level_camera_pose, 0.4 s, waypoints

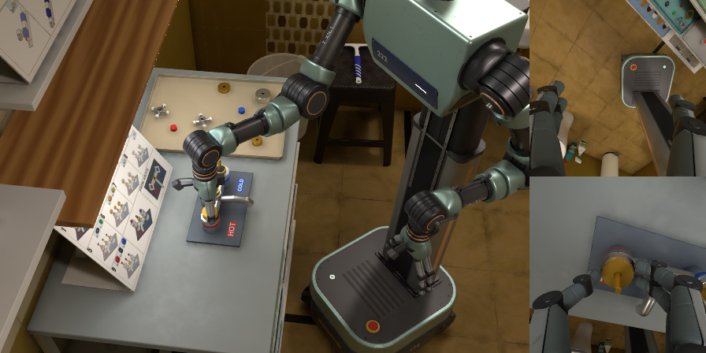R -153 1307 1000, 0 100 0, -19 0 98, 42, tips 0 -30 145, 12 29 146, -12 29 146. L 350 1348 851, 0 100 2, -48 -2 88, 126, tips 0 75 145, 12 -74 147, -12 -74 147. Base. Camera 2244, 0 76 65, 100 1 0
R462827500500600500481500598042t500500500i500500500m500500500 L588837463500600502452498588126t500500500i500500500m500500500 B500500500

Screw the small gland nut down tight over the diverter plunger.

R458813505500600500476500597038t500502501i500498501m500498501
